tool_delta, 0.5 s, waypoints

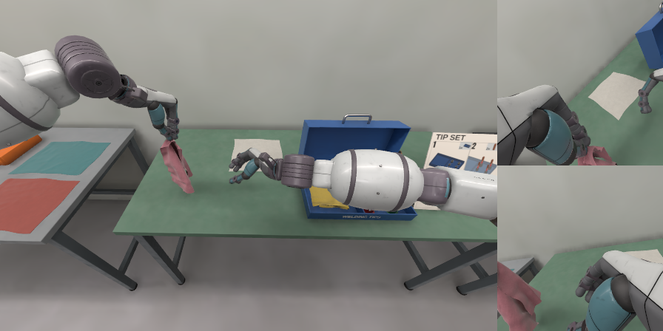R -51 486 467, -76 65 1, 0 -1 100, 45, tips 21 25 153, 30 91 155, 6 91 154. L -241 334 488, 1 100 1, -33 1 -94, 0, tips 20 -50 153, 31 -59 154, 6 -61 154. Base. Head 0 44. Camera 647, 0 69 72, 100 0 0

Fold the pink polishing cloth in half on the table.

R500500500500500500499t500500500i500500500m500500500 L506505470500499477500t505472488i497518492m501508495 B500500500
